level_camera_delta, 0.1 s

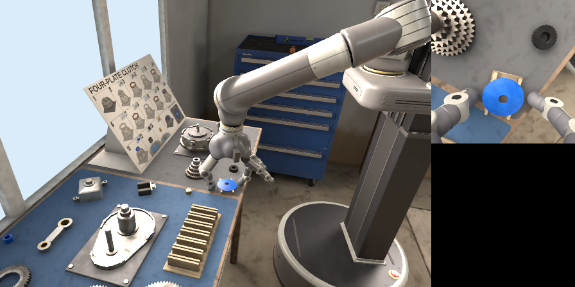R 54 546 707, 0 100 6, 97 -1 25, 68, tips 0 -47 176, 30 124 157, 0 44 178, -30 124 157. Camera 570, 2 51 86, 100 -4 0

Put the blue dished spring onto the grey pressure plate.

R500501500500500500484t500510500i500500500m500490500r500500500
